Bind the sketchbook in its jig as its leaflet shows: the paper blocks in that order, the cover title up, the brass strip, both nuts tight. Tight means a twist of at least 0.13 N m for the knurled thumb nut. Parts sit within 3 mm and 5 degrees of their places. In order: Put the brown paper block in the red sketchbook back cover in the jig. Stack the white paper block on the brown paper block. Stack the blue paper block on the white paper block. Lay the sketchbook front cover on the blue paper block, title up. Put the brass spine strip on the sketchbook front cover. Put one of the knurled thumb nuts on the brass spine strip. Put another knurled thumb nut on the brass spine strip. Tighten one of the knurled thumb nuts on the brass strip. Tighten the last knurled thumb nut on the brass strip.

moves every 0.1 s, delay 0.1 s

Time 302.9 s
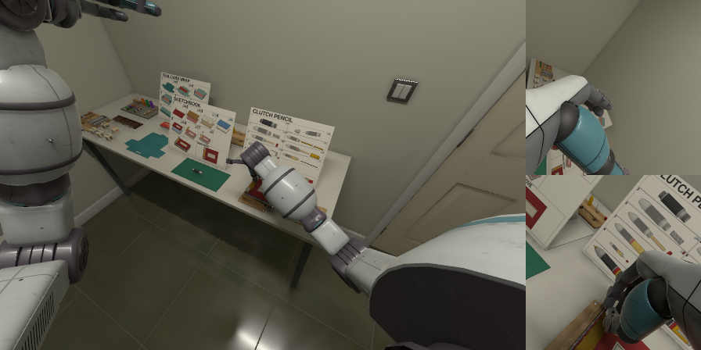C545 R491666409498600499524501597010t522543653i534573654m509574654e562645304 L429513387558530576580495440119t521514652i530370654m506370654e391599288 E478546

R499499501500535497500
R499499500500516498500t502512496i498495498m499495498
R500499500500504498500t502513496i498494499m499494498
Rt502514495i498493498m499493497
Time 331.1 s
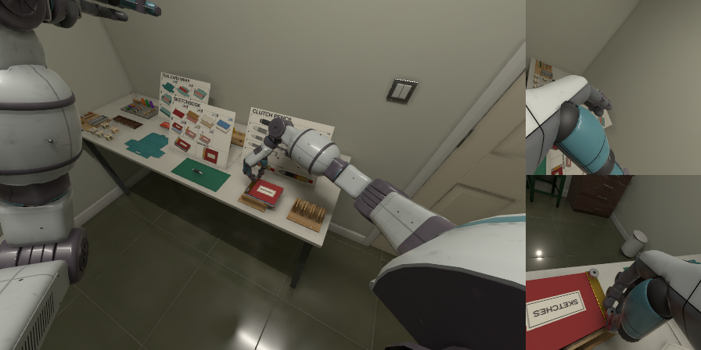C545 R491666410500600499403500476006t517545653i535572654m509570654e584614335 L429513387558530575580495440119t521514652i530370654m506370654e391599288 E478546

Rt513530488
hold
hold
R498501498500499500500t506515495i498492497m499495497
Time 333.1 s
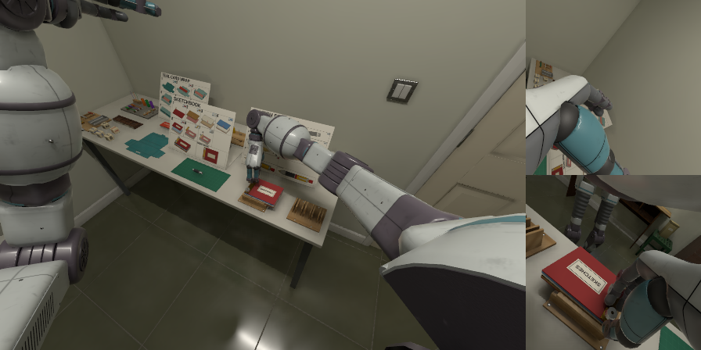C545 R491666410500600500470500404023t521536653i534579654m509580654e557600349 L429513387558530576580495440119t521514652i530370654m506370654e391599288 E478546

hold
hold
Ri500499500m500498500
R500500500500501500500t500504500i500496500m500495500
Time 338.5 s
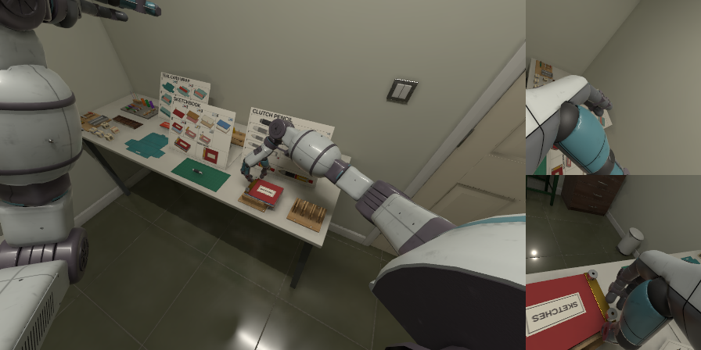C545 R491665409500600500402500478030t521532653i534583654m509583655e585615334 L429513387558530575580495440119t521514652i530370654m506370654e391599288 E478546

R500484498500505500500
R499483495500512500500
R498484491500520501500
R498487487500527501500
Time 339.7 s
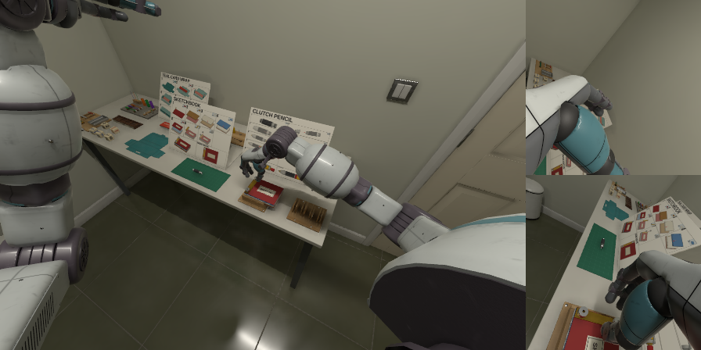C545 R488651396500600501427499569030t521532653i534583654m509583655e601622318 L429513387558530575580495440119t521514652i530370654m506370654e391600288 E478546

R494491476507534500500
R495490475507534499500
R495490475507534499500
R494490476507533498500
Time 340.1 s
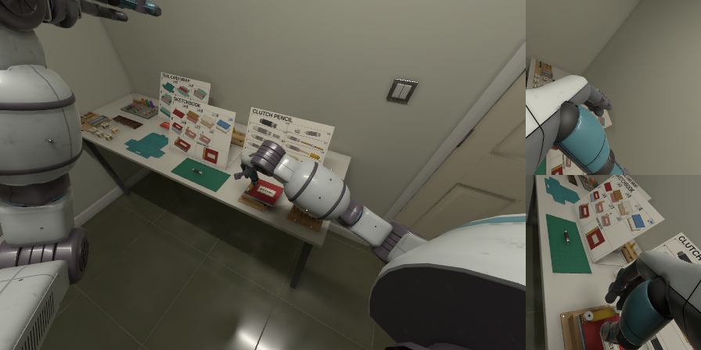C545 R487647388501600509467492594030t521532653i534583654m509583655e593633310 L429513387558530575580495440119t521514652i530370654m506370654e391599288 E478546

R494492477507532498500
R494494480506527498500
R495496486504520498500
R497498492502513498500
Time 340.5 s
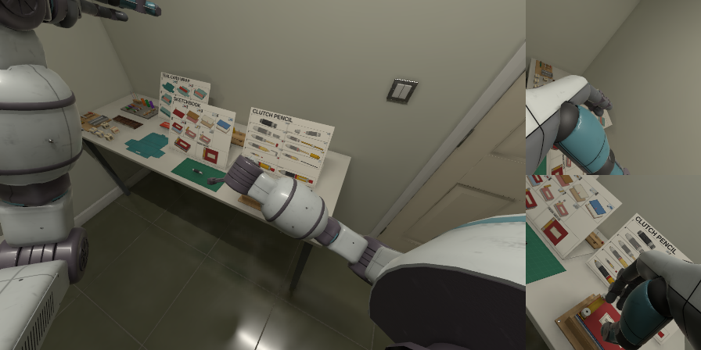C545 R485643378506598518513481597030t521532653i534583654m509583655e574643303 L429513387558530576580495440119t521514652i530370654m506370654e392599288 E478546

R499499497
hold
hold
hold
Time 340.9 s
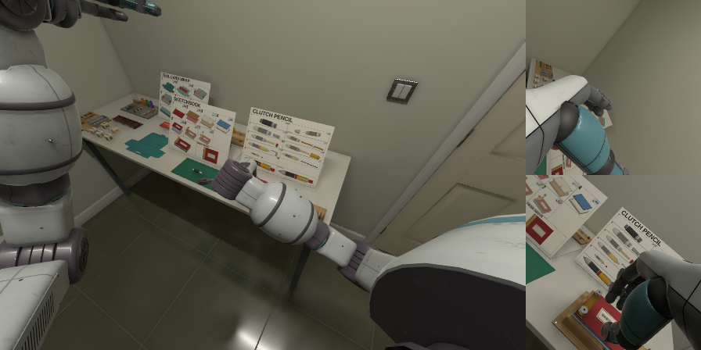C545 R485642377509598519520480596030t521532653i534583654m509583655e571644303 L429513387558530576580495440119t521514652i530370654m506370654e391599288 E478546

hold
hold
R500501500
R501501500
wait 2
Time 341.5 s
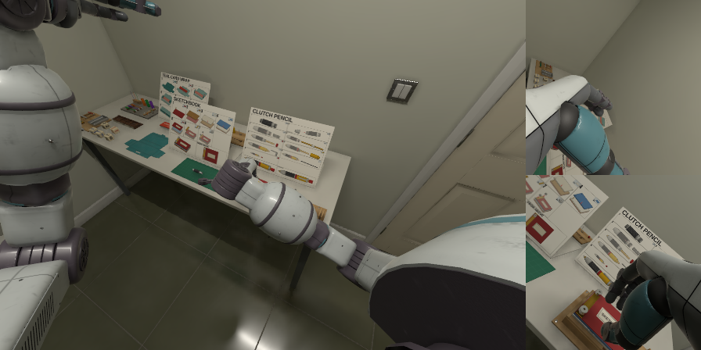C545 R485642377509598518520480596030t521532653i534583654m509583655e571644303 L429513387558530575580495440119t521514652i530370654m506370654e391599288 E478546

hold
hold
hold
hold
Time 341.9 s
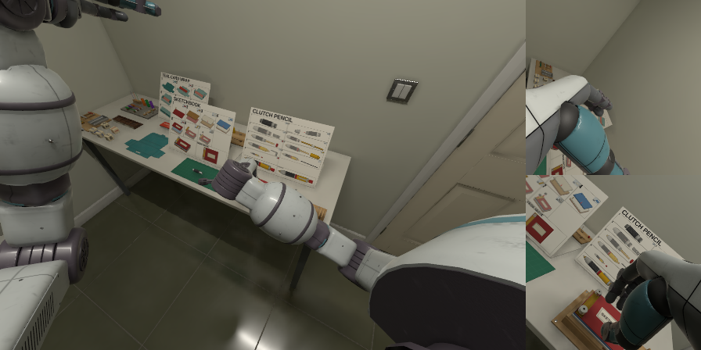C545 R485642377509598518520480596030t521532653i534583654m509583655e571644303 L429513387558530576580495440119t521514652i530370654m506370654e391599288 E478546

hold
hold
hold
hold
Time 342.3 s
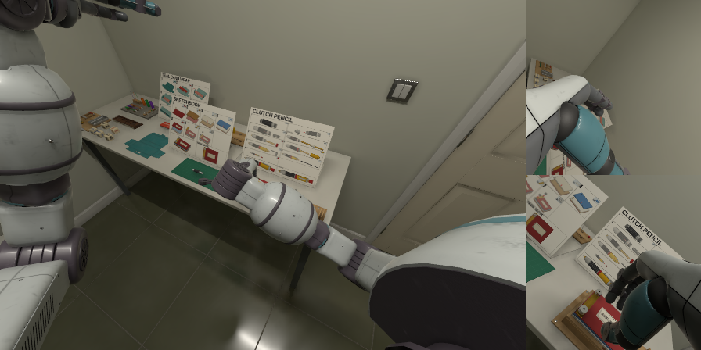C545 R485642377509598518520480596030t521532653i534583654m509583655e571644303 L429513387558530575580495440119t521514652i530370654m506370654e391599288 E478546

done
